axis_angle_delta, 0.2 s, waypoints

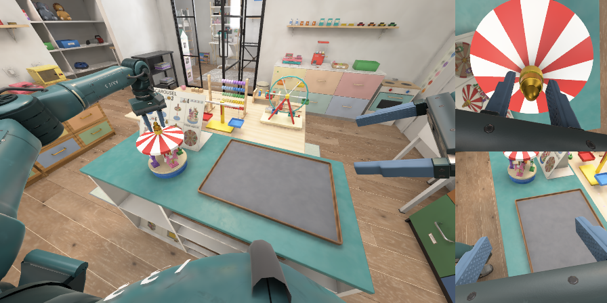R 364 -178 399, 35 73 -58, 94 -29 20, 110. L 581 402 230, 1 0 -100, -78 62 -1, 41. Base. Camera 112 16 559, 74 14 -66, 19 -98 0

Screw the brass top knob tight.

right position: 0.0 0.0 0.0
left position: 0.0 0.0 0.0; rotation: -0.06 -0.29 -0.96 0.4; gripper: 4.4
base: 0.0 0.0 0.0
